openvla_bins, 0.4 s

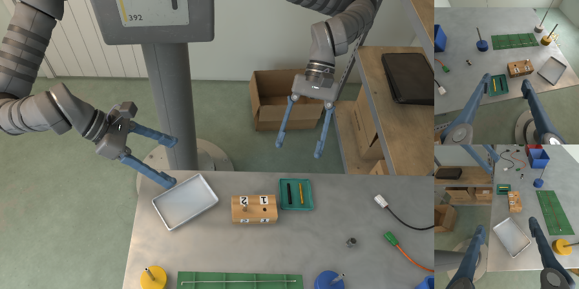R -109 37 759, 75 42 51, 5 73 -68, 105. L 193 4 790, -22 96 19, -94 -26 22, 75. Camera 819, 0 -56 -83

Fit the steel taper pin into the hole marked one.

152 147 133 136 121 135 208 104 151 126 139 131 127 133
